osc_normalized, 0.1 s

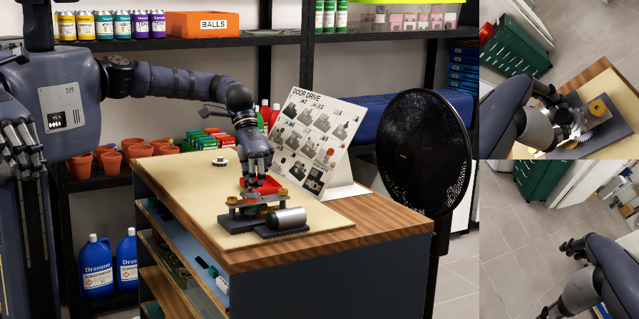R 454 -353 306, 0 0 -100, 100 0 0, 96, tips 15 -12 123, 21 106 124, 4 106 125, -13 107 122, -28 104 102. L 539 224 128, 0 1 -100, -86 50 0, 18, tips 15 -30 124, 24 -65 126, 6 -63 124, -10 -43 56, -22 -42 50. Base. Camera 1283 -882 590, -55 78 -29, 82 58 0

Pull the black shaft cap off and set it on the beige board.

[0.000, 0.000, 0.000, 0.000, 0.000, 0.000, -1.00, 0.000, 0.000, 0.000, 0.000, 0.000, 0.000, 0.000, 0.000, 0.000, 0.000, 0.000, 0.000, 0.000, 0.000, 0.000, 0.000, 0.001, 0.005, 0.000, 0.000, 0.000, 0.92, -0.006, 0.013, 0.006, 0.006, -0.007, 0.006, 0.000, -0.007, 0.007, 0.000, 0.000, 0.000, 0.000, 0.000, 0.000, 0.000, 0.000, 0.000]
